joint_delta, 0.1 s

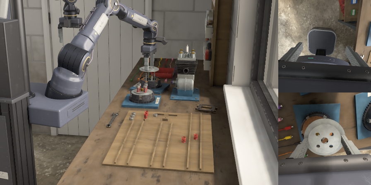R joints -5 53 -43 61 15 67 64, 587 -375 137, 0 0 -100, -100 0 0, 83. L joints -47 28 -6 93 -13 74 46, 377 -20 291, 0 0 -100, 0 -100 0, 110. Torso joints 531. Base. Camera -1390 -1011 668, 90 31 -31, 33 -94 0

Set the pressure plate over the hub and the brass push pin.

R523549509427509518520490 B500500500
